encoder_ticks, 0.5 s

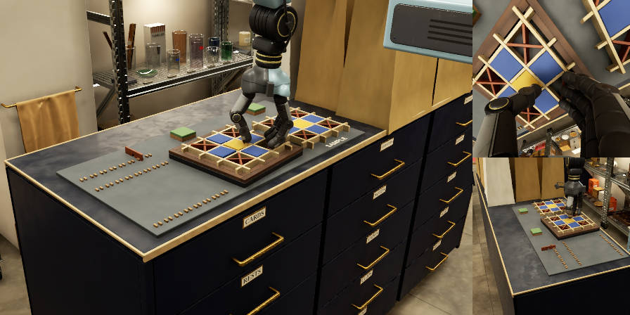R joints -17 59 -16 124 107 17 35, 552 28 68, 5 5 -100, -69 -72 -7, 35, tips 0 -31 176, 30 28 178, 0 27 178, -30 27 178. Torso joints 827. Base. Camera -177 997 574, 58 -70 -42, -76 -64 2
1852,2714,1862,3460,3270,2238,2443,35,0,-31,176,30,28,178,0,27,178,-30,27,178,827,0,0,2048

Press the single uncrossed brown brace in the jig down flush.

1849,2729,1860,3453,3292,2248,2430,36,0,-31,176,30,29,179,0,29,178,-30,29,178,826,0,0,2048
